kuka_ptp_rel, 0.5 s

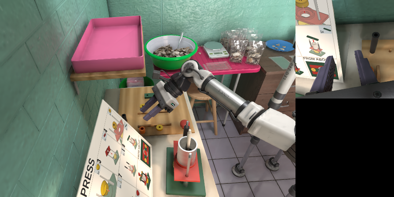R joints -50 84 86 119 142 80 -73, 832 -60 165, 77 4 -64, 5 -100 0, 34. Torso joints 607. Base. Camera 919 444 678, -15 -74 -65, -97 23 -5

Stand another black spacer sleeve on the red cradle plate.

PTP_REL {A1 15.96, A2 -1.86, A3 1.92, A4 -14.20, A5 5.23, A6 4.42, A7 -6.89}
